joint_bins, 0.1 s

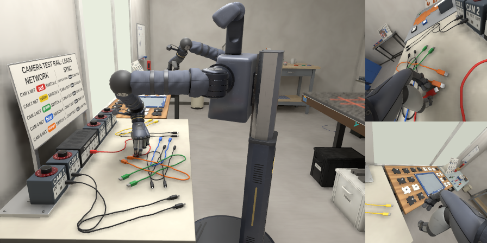R joints 100 72 -78 119 -114 97 -102, 497 -359 299, 4 6 -100, 82 -58 0, 33, tips 15 22 125, 24 71 125, 6 71 125, -10 40 66, -21 39 60. L joints 91 28 -120 100 -82 96 24, 421 213 25, 5 5 -100, 68 -73 0, 20, tips 15 -30 124, 24 -65 125, 7 -65 125, -10 -40 66, -21 -39 59. Torso joints 675. Base. Camera -194 1179 544, 35 -88 -31, -93 -38 1

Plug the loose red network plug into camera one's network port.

128 128 128 128 128 128 128 89 128 128 128 128 128 128 128 128 128 128 128 128 128 128 128 127 128 128 127 127 127 128 16 129 121 125 127 132 126 127 131 126 129 128 125 129 128 127 128 128 128 128
